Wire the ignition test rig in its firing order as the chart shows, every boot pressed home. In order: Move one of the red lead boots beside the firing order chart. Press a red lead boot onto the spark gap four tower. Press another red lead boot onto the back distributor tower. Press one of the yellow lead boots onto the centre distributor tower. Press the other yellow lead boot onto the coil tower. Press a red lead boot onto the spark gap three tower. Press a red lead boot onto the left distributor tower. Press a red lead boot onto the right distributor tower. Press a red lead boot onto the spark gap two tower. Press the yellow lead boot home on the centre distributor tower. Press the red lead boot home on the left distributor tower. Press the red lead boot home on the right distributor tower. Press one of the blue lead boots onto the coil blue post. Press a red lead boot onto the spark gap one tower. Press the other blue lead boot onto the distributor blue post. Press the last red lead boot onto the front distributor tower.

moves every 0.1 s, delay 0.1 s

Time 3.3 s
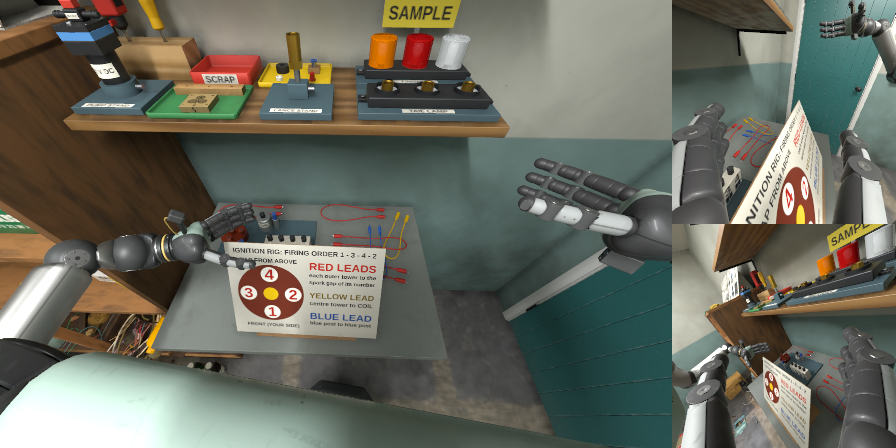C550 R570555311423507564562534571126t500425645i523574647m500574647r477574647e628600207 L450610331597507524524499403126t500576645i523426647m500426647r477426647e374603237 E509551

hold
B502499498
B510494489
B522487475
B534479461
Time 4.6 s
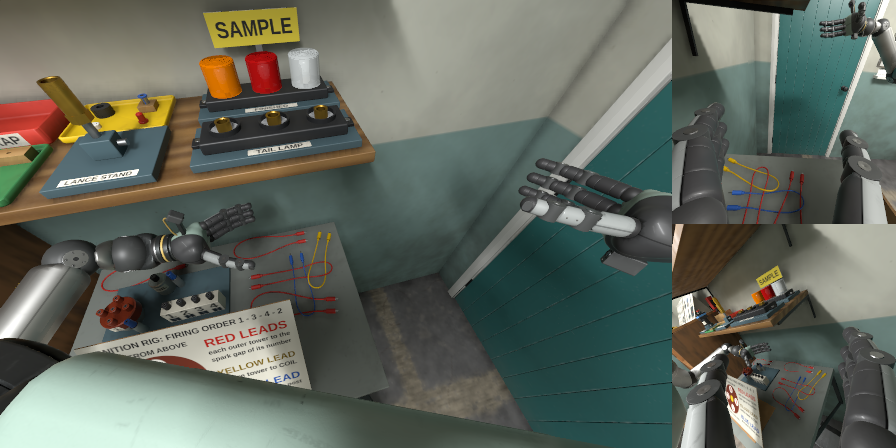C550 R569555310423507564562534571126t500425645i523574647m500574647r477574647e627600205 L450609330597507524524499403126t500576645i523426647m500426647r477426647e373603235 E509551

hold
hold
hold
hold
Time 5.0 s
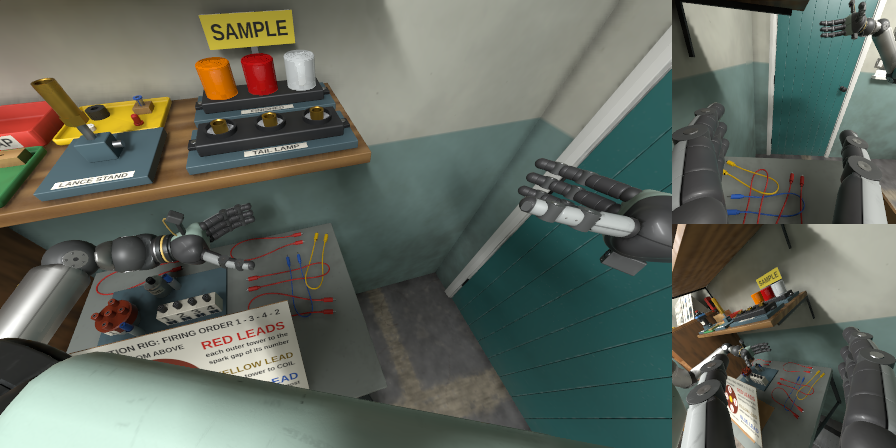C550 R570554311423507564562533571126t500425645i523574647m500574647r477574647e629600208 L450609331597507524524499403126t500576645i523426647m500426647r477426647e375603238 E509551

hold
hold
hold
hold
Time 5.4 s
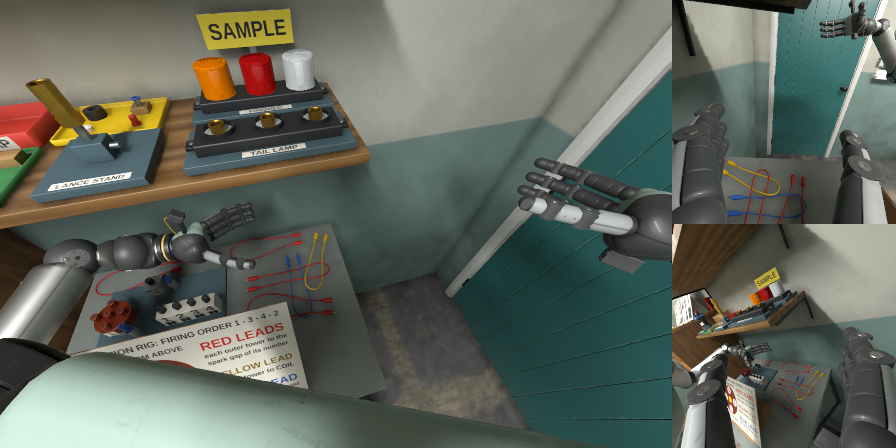C550 R570555311423507564562534571126t500425645i523574647m500574647r477574647e628600207 L450610331597507524524499403126t500576645i523426647m500426647r477426647e374603237 E509551

hold
E504499
E522497
E552492
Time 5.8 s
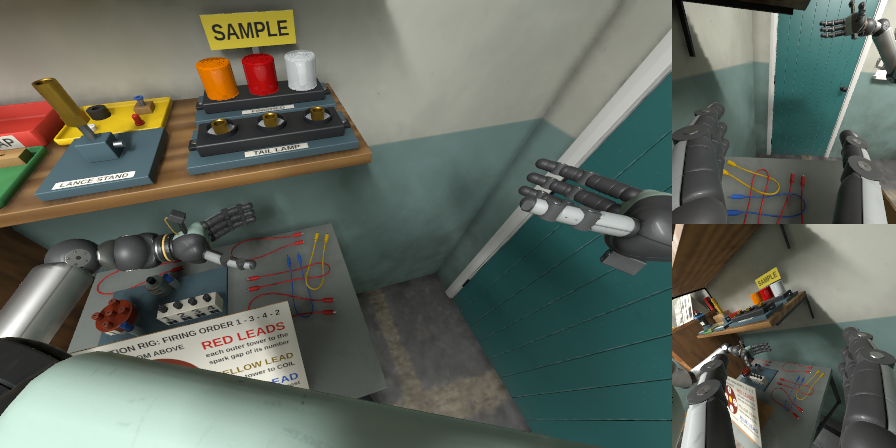C550 R572555309425507566564534569126t500425645i523574647m500574647r477574647e628600204 L452610333597507521522499402126t500576645i523426647m500426647r477426647e375603240 E510551

E587487
E615482
E631480
E632480
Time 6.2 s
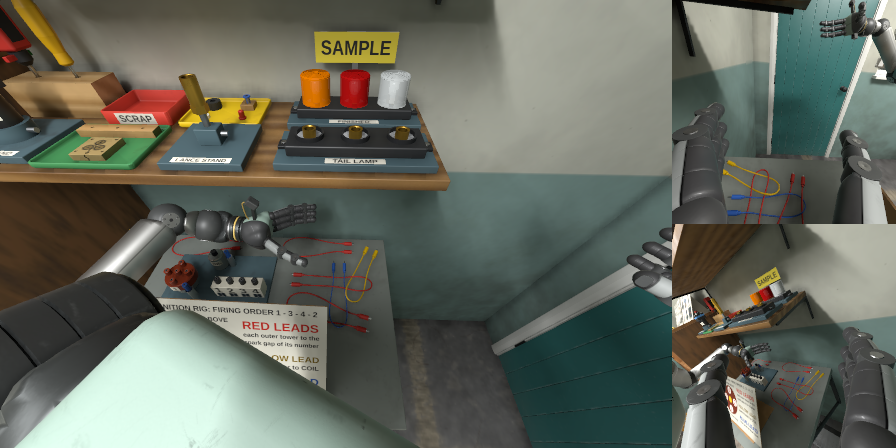C546 R598556272459507591587534536126t500425645i523574647m500574647r477574647e605601153 L499611343598507479479499402126t500576645i523426647m500426647r477426647e389604291 E535547

E618482
E589486
E553492
hold
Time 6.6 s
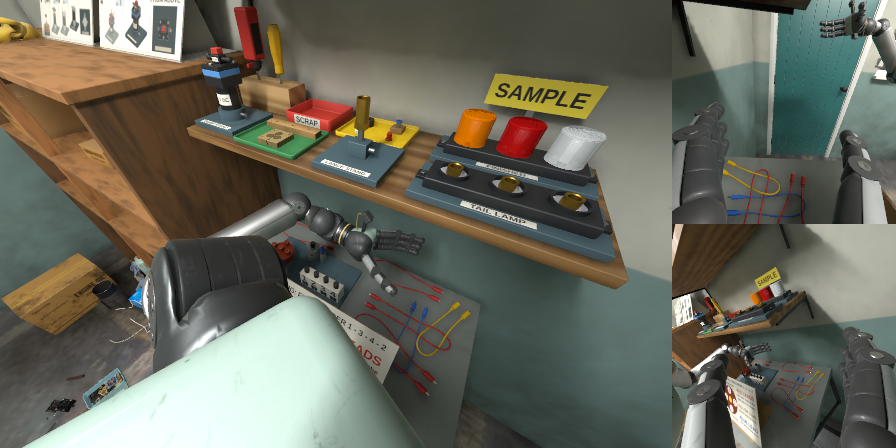C542 R606557227501507600594534497126t500425645i523574647m500574647r477574647e563602115 L546612332580507440440499420126t500576645i523426647m500426647r477426647e425606331 E559543

hold
hold
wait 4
Li500495498r500495498
Li500485492r500485492
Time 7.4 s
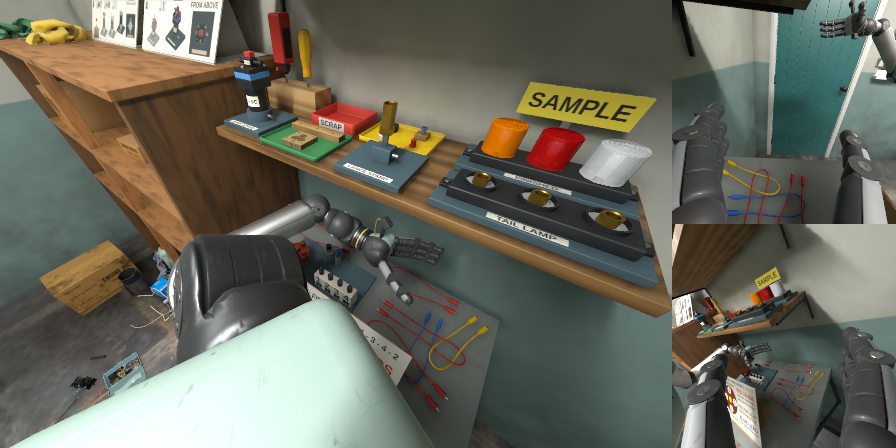C542 R606558224504507600594534494126t500425645i523574647m500574647r477574647e560603114 L549612331578507438438499422126t500576645i523426647m500426647r477426647e428606333 E561543

Li500481490r500481490
Li500478486r500478486
Li500484489r500484489
Li500490492r500490492
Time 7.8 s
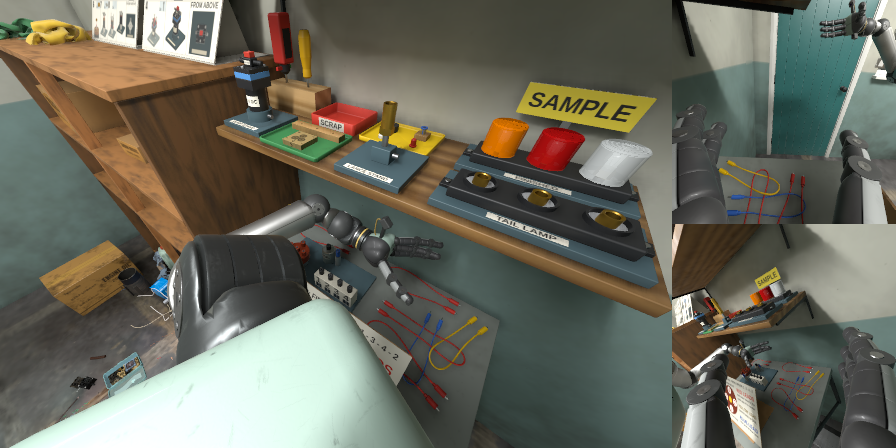C542 R606558224504507600594534494126t500425645i523574647m500574647r477574647e560603114 L549612331578507438438499422126t500576645i523405635m500426647r477405635e428606333 E561543

Li500495496r500495496
hold
L499500500501500500500t500498500m500502500
L499501501504500499500t500494500m500506500
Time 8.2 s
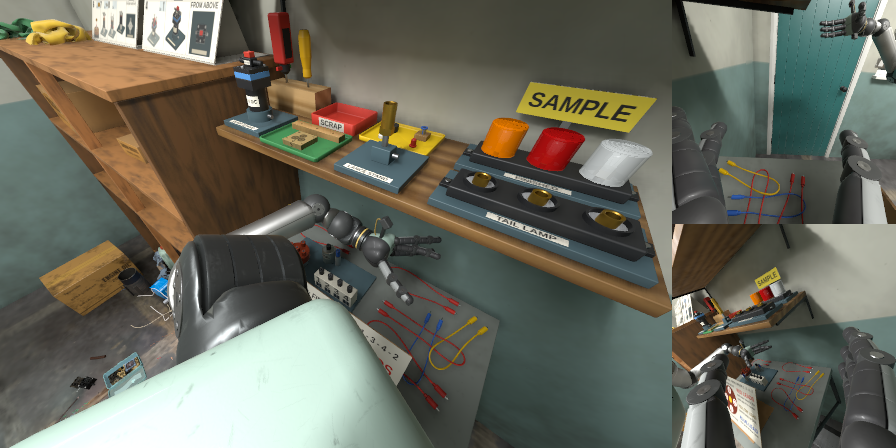C542 R606558224504507600594534494126t500425645i523574647m500574647r477574647e560603114 L549612331578507438438500422126t500575645i523397629m500426647r477397629e428605333 E561543

L499504502507501498500t500491500m500509500
L500510505513501497500t500490500m500510500
L500516509519501496500t500490500m500510500
L499521513523502496500t500491500m500511500
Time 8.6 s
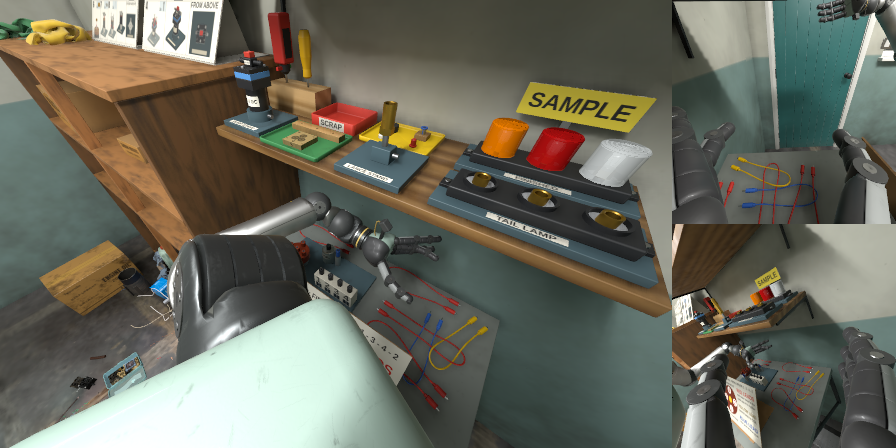C542 R606558224504507600594534494126t500425645i523574647m500574647r477574647e560603114 L549617333578516439437517424109t500565645i523397629m500438647r477397629e428602337 E561543

L499524515526502496500m500511500
L499525517527502495500t500494500m500511500
L499525518527502496500t500494499m500511500
L498524519528502496500t500493499m500511495
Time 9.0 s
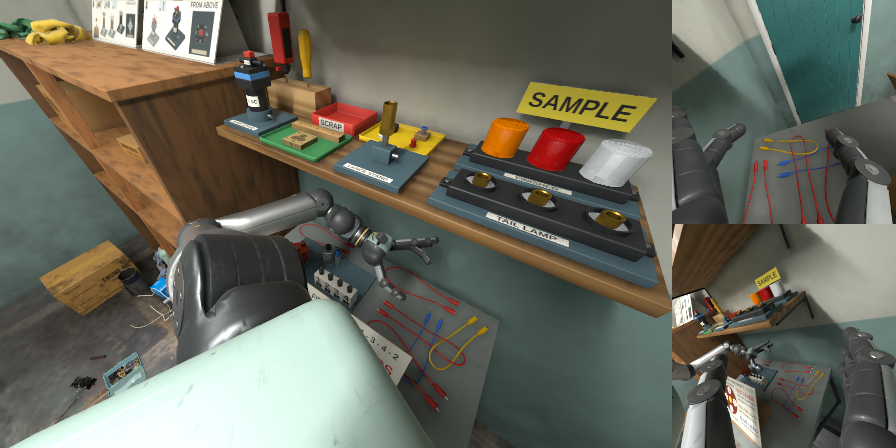C542 R606558223504507600594534494126t500425645i523574647m500574647r477574647e560603113 L549628341577533446437548439088t500557646i523397629m500451647r477397629e427595342 E561543

L497522519528502497500t500492499m500511491
L496520520529501498500t500492499m500511487
L495517519528500498500t500491498m500510488
L495515519528500499500t500491495m500510492
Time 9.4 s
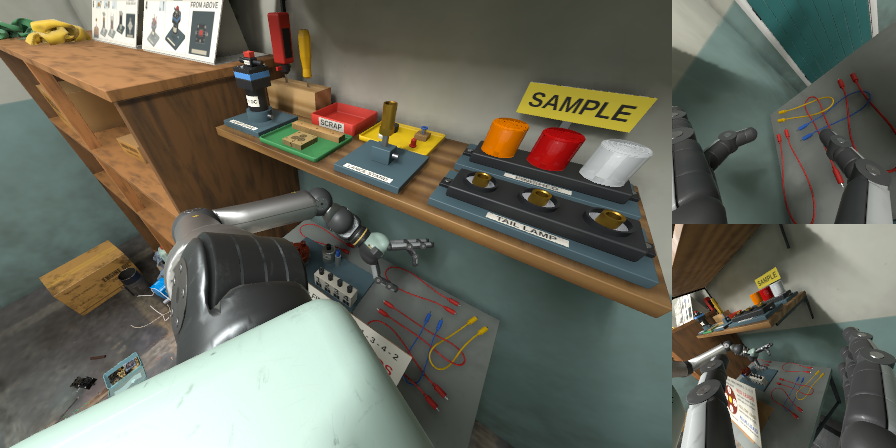C542 R606558223504507600594534494126t500425645i523574647m500574647r477574647e559603113 L548638350578550462438571466065t500549644i523397629m500466634r477397629e425590343 E561543

L494513519528499500500t500490492m500510496
L493511520528499501500t500490489m500510499
L492509520528499502500t500490488e490495494
L492508520528499503500t500490491m500505500e491495494
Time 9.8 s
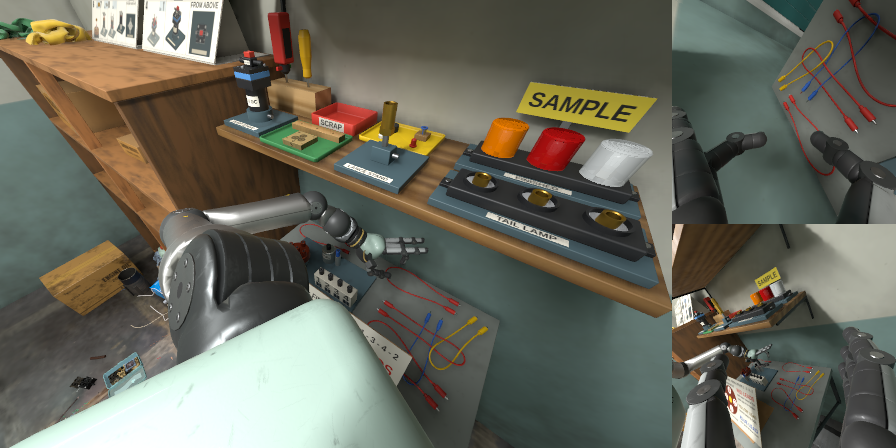C542 R606557224504507600594534494126t500425645i523574647m500574647r477574647e560603113 L546643360578562486438578498041t500535634i523397629m500477631r477397629e421588341 E561543

L492507520528498504500t500492495m500505500
L490505521527497505500t500493499
L489504521527497506500t500494501
L489502521527497508500t500493501
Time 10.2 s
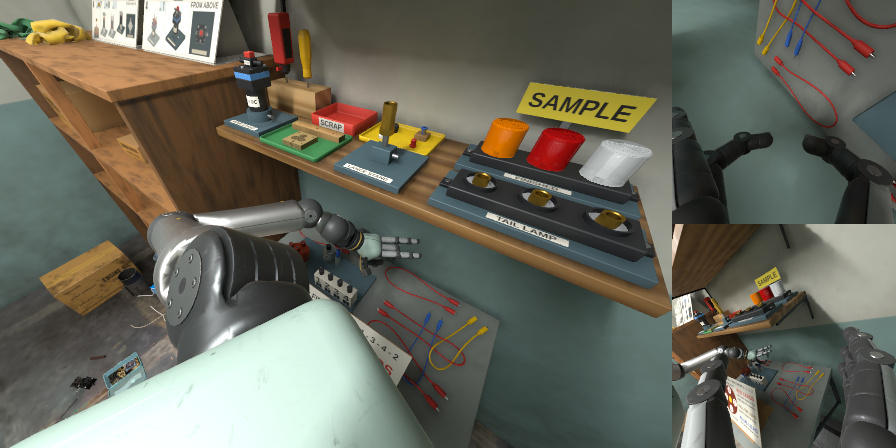C542 R606558224504507600594534494126t500425645i523574647m500574647r477574647e560603114 L542646370573567515432568527028t500527629i523397629m500482631r477397629e417589337 E561543

L488502522526496509500
L486500523526496510500t500496500e496502494
L485499523525495512500t500501499m500501499e497502496
L484498525525495513500t500498498i500501501m500506497r500501501e500503498
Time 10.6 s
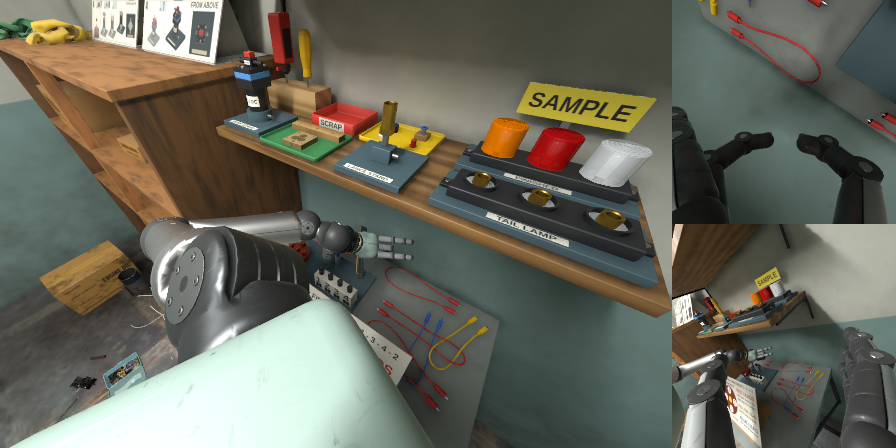C542 R606558224504507600594534494126t500425645i523574647m500574647r477574647e560602114 L536647381561566545421543544022t500522629i523397629m500482631r477397629e416589335 E561543

L482498526524495515500t500499500i500500499m500500499r500500499
L480497527523494517500t500498499i500501500m500502499r500501500
L479495528521494518500t500498501i500499499m500497502r500499499
L477495529518495520500t500498500i500496496r500496496e513482525
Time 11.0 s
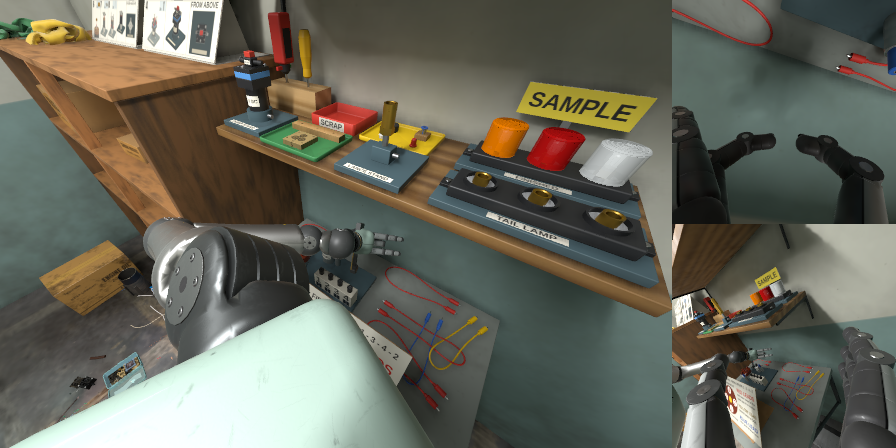C542 R606557224504507600594534494126t500425645i523574647m500574647r477574647e560602114 L528645393541559570411506546019t500521629i523401632m500484629r477401632e418589337 E561543

L475495530517495522500i500496496m500498501r500496496e518471534
L473495531514496524500e518472530
L471494532510496525500i500496497r500496497
L469495531506498526500
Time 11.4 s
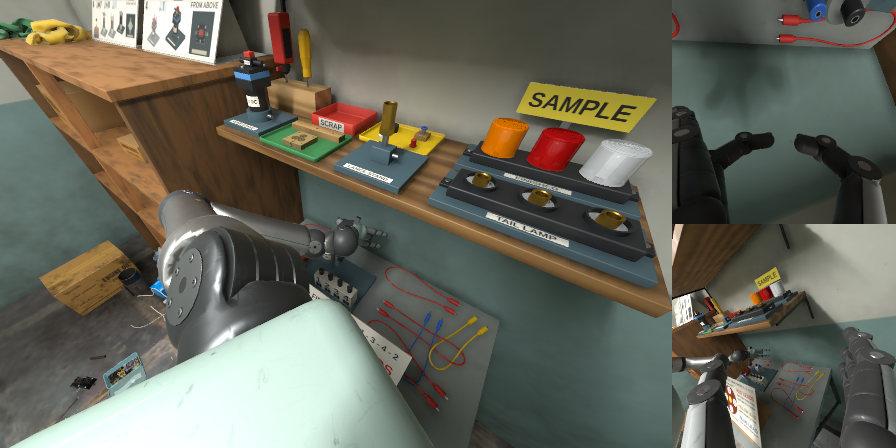C542 R606558224504507600594534494126t500425645i523574647m500574647r477574647e559603113 L516644407516553583414467538020t500520629i523400632m500482630r477400632e423580347 E561543

L468495530503500527500
L468498528499502526500i500499499r500499499
L469499527496504526500
L470502524493506525500
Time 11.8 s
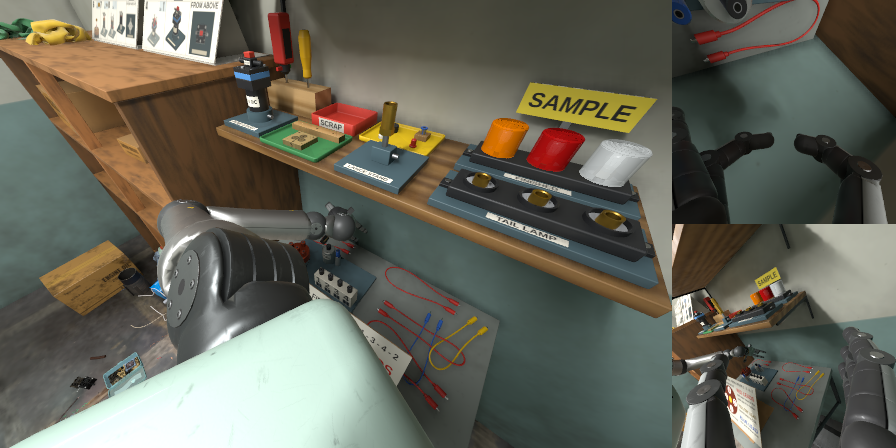C542 R606558223504507600594534494126t500425645i523574647m500574647r477574647e560603114 L502643420497556583435436541020t500520629i523397629m500482630r477397628e422589341 E561543

L472504522491508523500
L473506520489510522500
L474507517488511522500
L474509516487512521500
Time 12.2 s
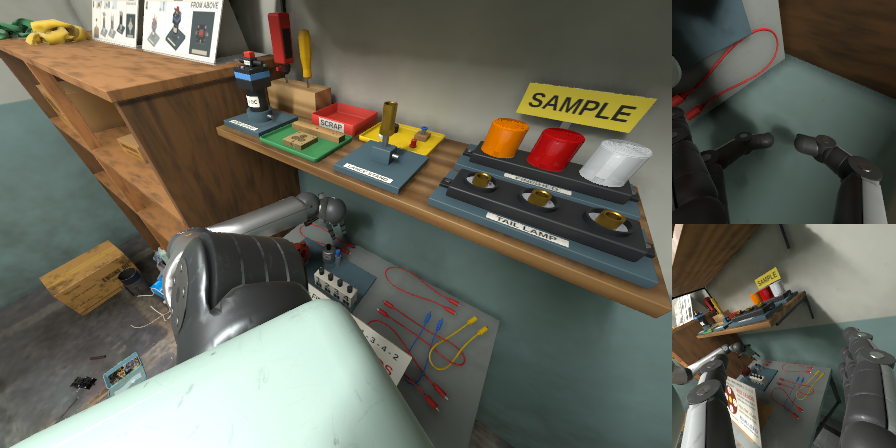C542 R606558224504507600594534494126t500425645i523574647m500574647r477574647e560603113 L490646429487565575467426559020t500520629i523397629m500482630r477397629e425600336 E561543

L476510514486513520500
L477512513485514518500
L478513512485515518500
L479514511485515517500e509487519
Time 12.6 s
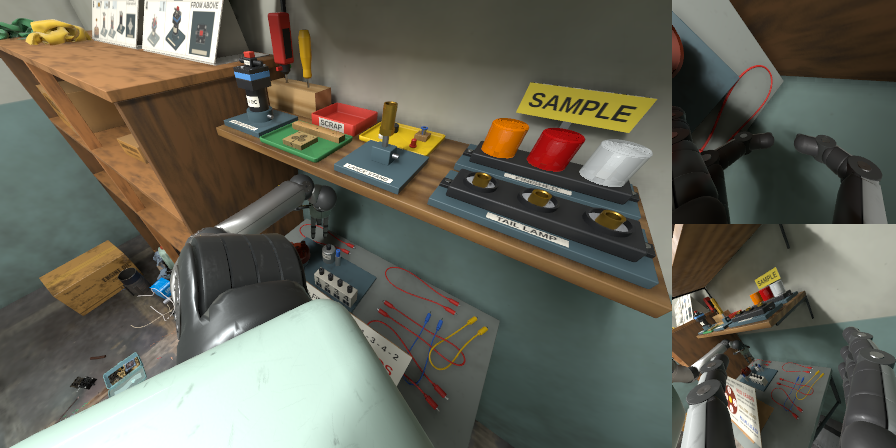C542 R606558223504507600594534494126t500425645i523574647m500574647r477574647e560603113 L480652435482576562502437577020t500520629i523397629m500482630r477397629e431600341 E561543

L480516510486516516500e509484519
L481518509485517516500e508483518
L481519509485517515500
L482521508486517514500
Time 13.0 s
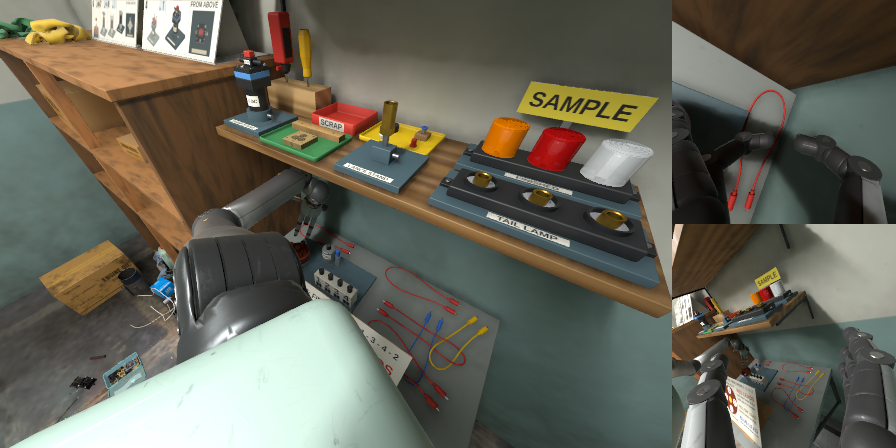C542 R606557223504507600594534494126t500425645i523574647m500574647r477574647e560603113 L472660439477584550535459584020t500520629i523397629m500482630r477397629e435593349 E561543

L483524507486518514500
L485527506487518513500
L487528505489517512500
L489529504491515510500
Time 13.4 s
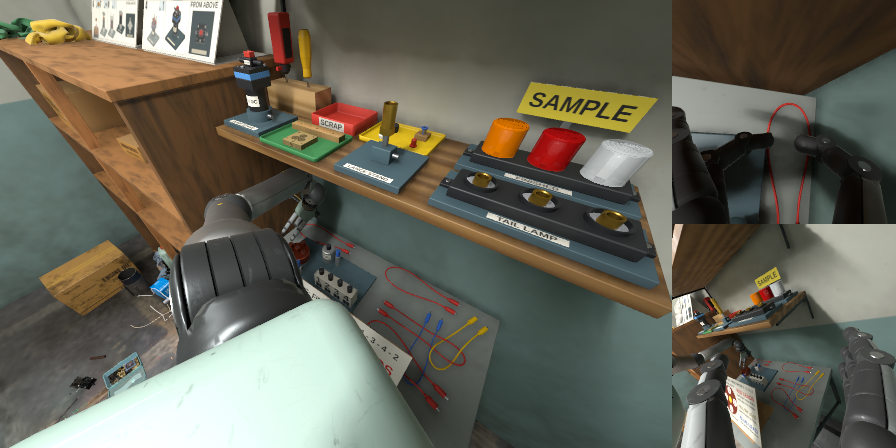C542 R606558223504507600594534494126t500425645i523574647m500574647r477574647e560603113 L465672442471587540562485577020t500520629i523397629m500482630r477397629e441589354 E561543

L492528503493513509500
L495525501496509507500
L497521499498506505500
L498514499499504503500
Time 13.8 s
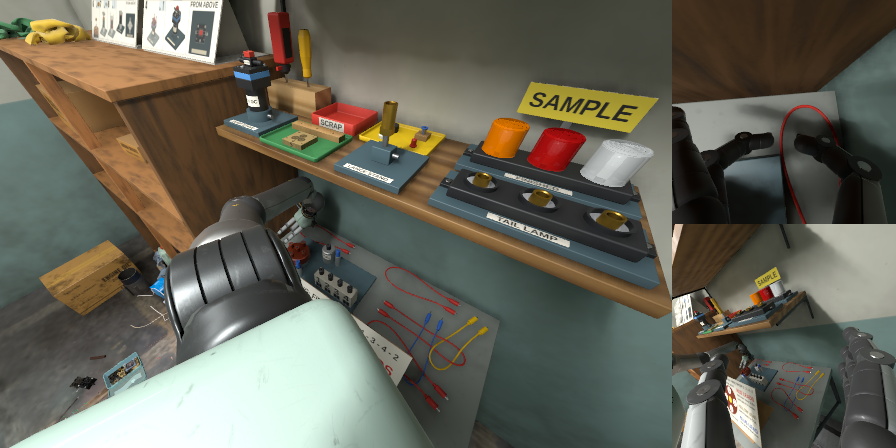C542 R606557223504507600594534494126t500425645i523574647m500574647r477574647e559603113 L462684443468587538574498568020t500520629i523397629m500482630r477397629e448593355 E561543

L499508499499503502500
L499502499
hold
hold
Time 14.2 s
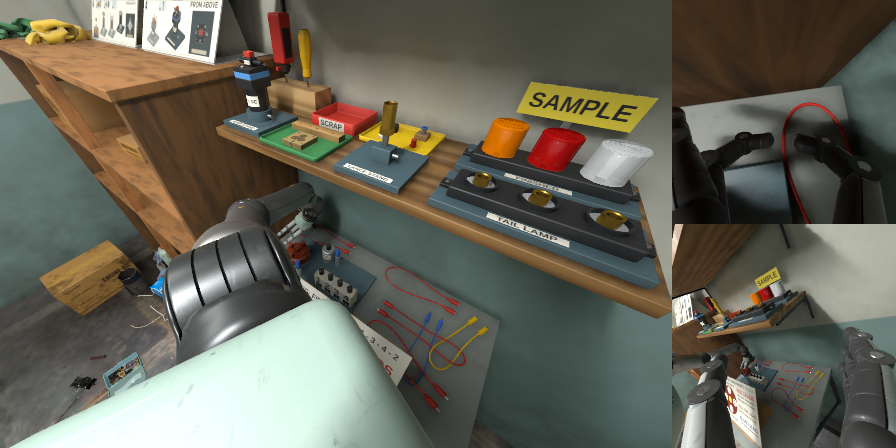C542 R606557223504507600594534494126t500425645i523574647m500574647r477574647e559603113 L462686443467587537575500566020t500520629i523397629m500482630r477397629e449594355 E561543

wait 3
L500498498
hold
hold
L499499499
L499503499499500502500
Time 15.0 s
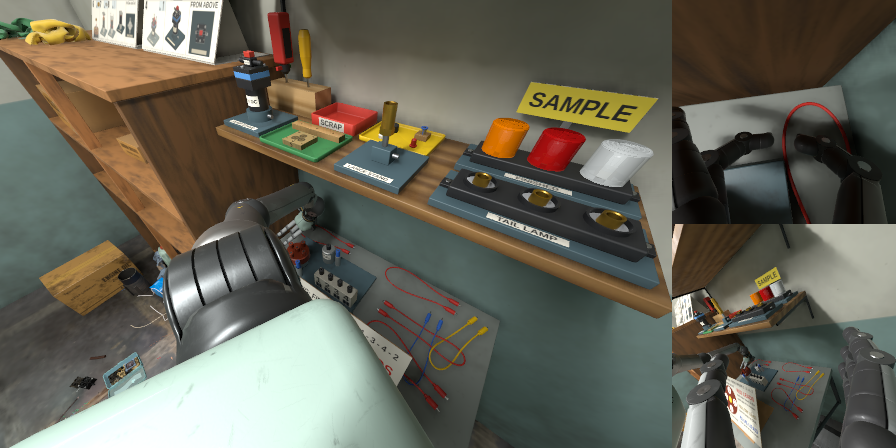C542 R606557223504507600594534494126t500425645i523574647m500574647r477574647e560603113 L462686443467587538575500566020t500520629i523397629m500482630r477397629e449594355 E561543

L499509500497500503500
L500513500496500504500
L500513500496500504500
L500511499498500503500
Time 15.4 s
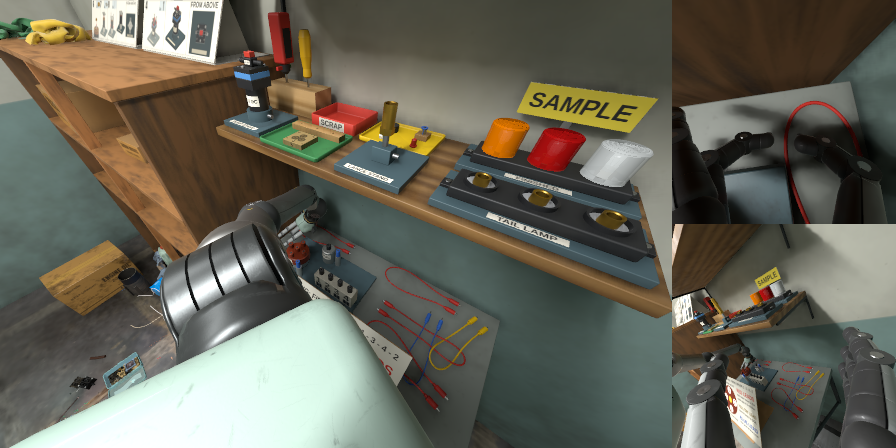C542 R606558223504507600594534494126t500425645i523574647m500574647r477574647e560603113 L462691443462587533575508565020t500520629i523397629m500482630r477397629e457597356 E561543

L499509499
L499507498
L500504498
L500502499
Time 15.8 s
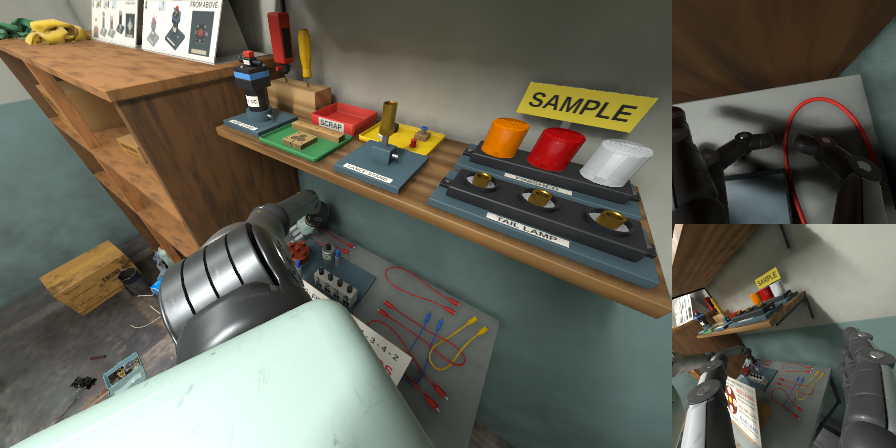C542 R606557223504507600594534494126t500425645i523574647m500574647r477574647e559603113 L462695443461586532575509565020t500520629i523397629m500482630r477397629e461598356 E561543

hold
hold
hold
L499501498501500499500
L499502498502500498500t500499501m500502500
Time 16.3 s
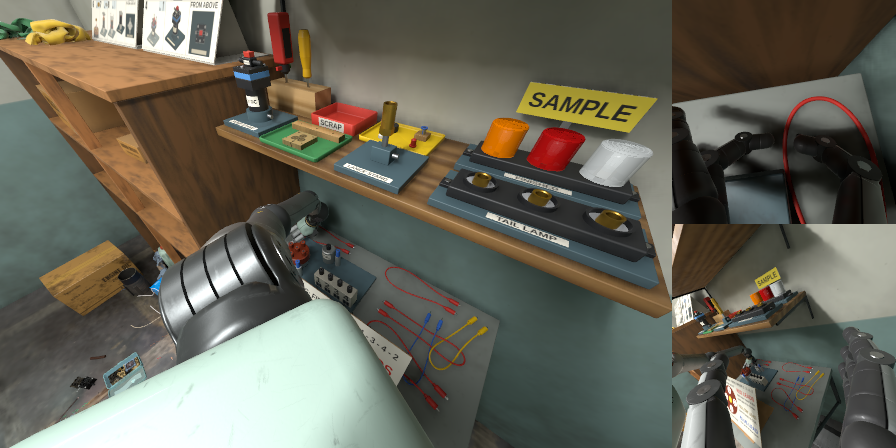C542 R606558223504507600594534494126t500425645i523574647m500574647r477574647e559603113 L462695443461586533575509566019t500519628i523397629m500482630r477397629e460598356 E561543

L499502498t500496501m500505500
hold
Lt500496500m500505500
Lt500497500m500505500
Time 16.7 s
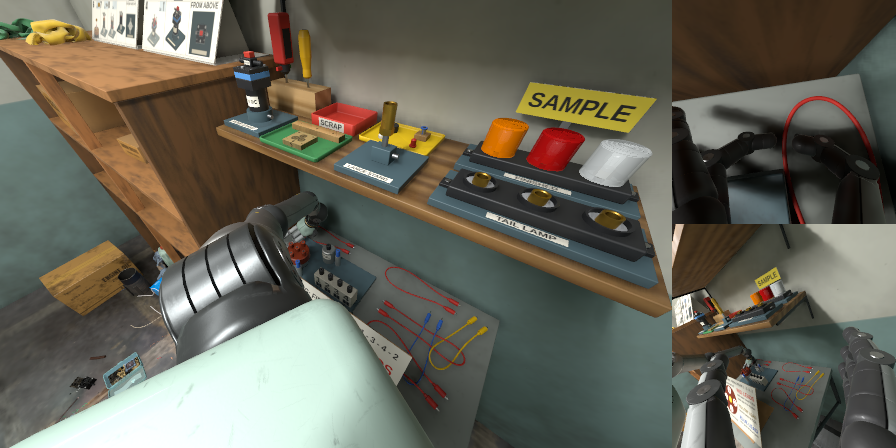C542 R606558223504507600594534494126t500425645i523574647m500574647r477574647e559603114 L462695444463586534575506566012t500516628i523397629m500486630r477397628e459598356 E561543

Lt500497500m500505500
Lt500497501m500505500
Lt500497501m500505500
Lt500497501m500505500
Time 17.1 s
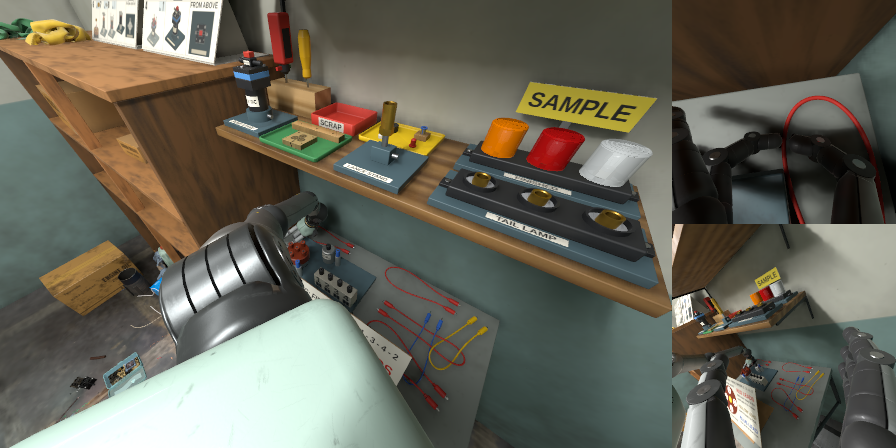C542 R606558223504507600594534494126t500425645i523574647m500574647r477574647e559603113 L462696443463586534575506566004t500513628i523397629m500492631r477397628e459598356 E561543

Lt500496501
Lm500505500
Lt500496500m500505500
L498502498t500496500
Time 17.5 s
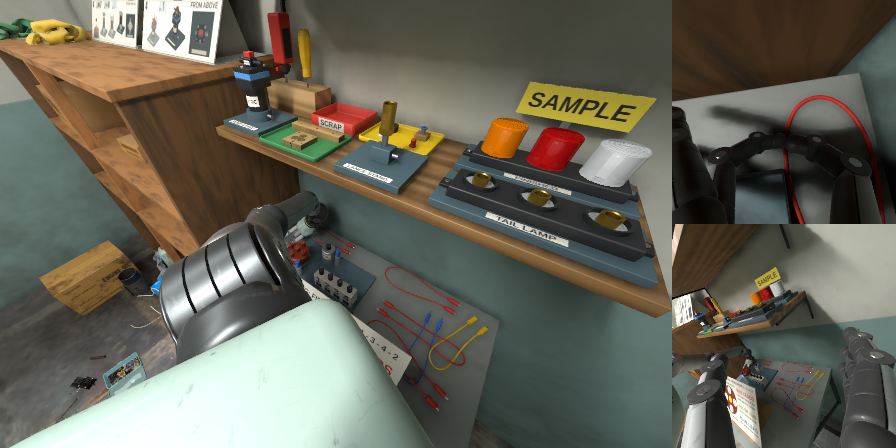C542 R606558223504507600594534494126t500425645i523574647m500574647r477574647e559603114 L462695443463586534575506566000t500511629i523397629m500495631r477397628e459598356 E561543

L498503499500500500500t500497498i500501501m500506496r500502501
L498503499t500490493i500505504m500516488r500505504
Lt500484489i500506505m500524480r500506505
Lt500483487i500506505m500526477r500506505
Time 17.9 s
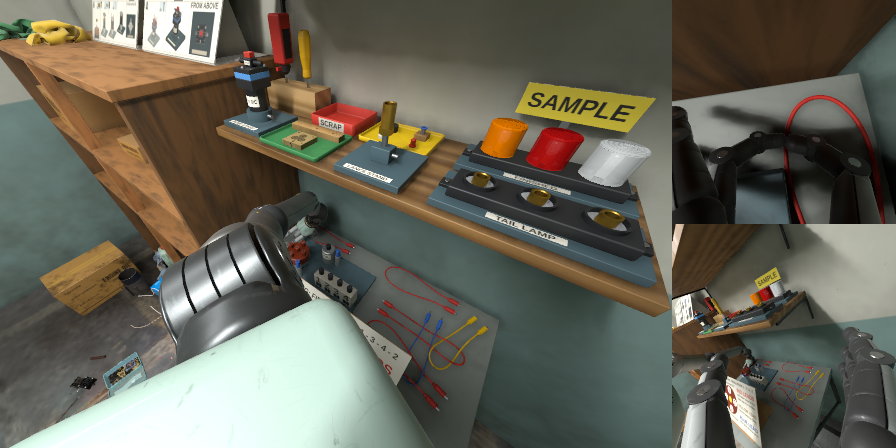C542 R606558224504507600594534494126t500425645i523574647m500574647r477574647e559603114 L462695444463586534575506566000t500510629i523401632m500496631r477398629e459598356 E561543

L498500499t500483488i500506505r500506505
L498497499i500506505r500506505
L498493499i500507505r500506505
L499490500t500483487i500507505m500526477r500506505
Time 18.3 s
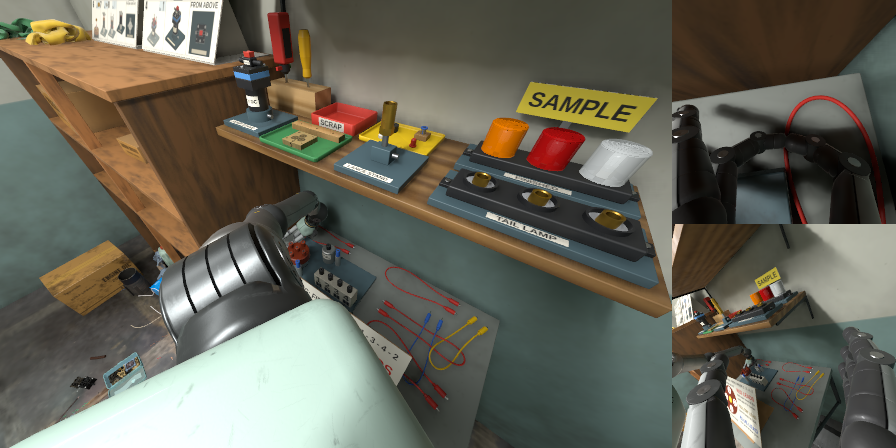C542 R606557223504507600594534494126t500425645i523574647m500574647r477574647e559603113 L462694443463586534575507566000t500510629i523407637m500496631r477402633e458598355 E561543

L500487499t500484488m500525479r500506505
L499485499t500487491i500506504m500520485r500507505
L499483499t500491494m500515490r500507504e491496500
L500484499i500502501r500507504
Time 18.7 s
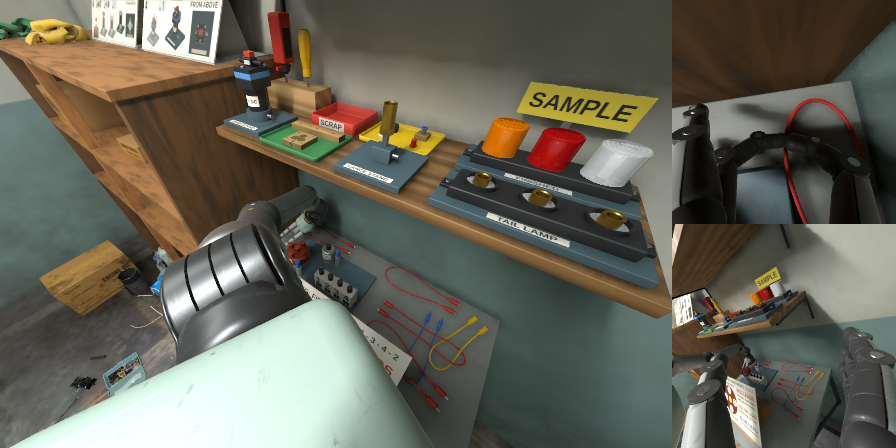C542 R606557223504507600594534494126t500425645i523574647m500574647r477574647e559603113 L462688443463586534575506566000t500510630i523414642m500496632r477410639e454595356 E561543

L499490499r500507504
Lt500491494r500507504
Li500501500r500507504
Li500502501r500506503
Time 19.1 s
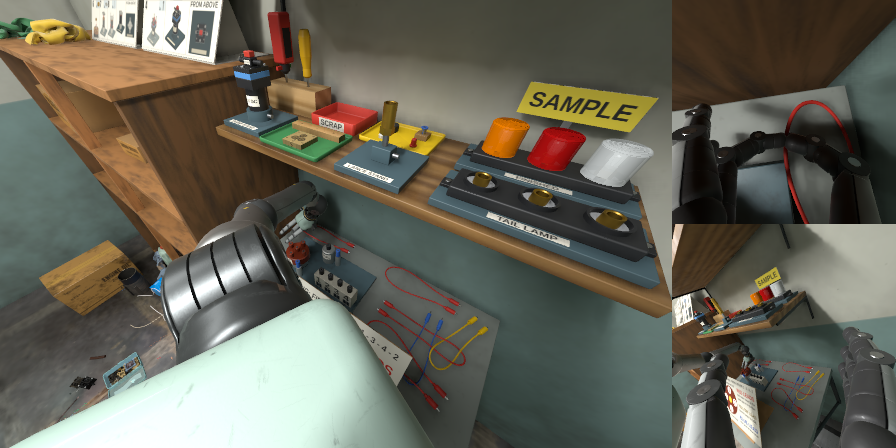C542 R606557223504507600594534494126t500425645i523574647m500574647r477574647e560603113 L462686443463586534575506566000t500510630i523415642m500496632r477418643e453595356 E561543

L500499498t500491495m500513491
Lt500499503i500502501m500506500r500503501
Lt500520516i500505502m500482515r500503501
Lt500547518i500508503m500460518r500504501
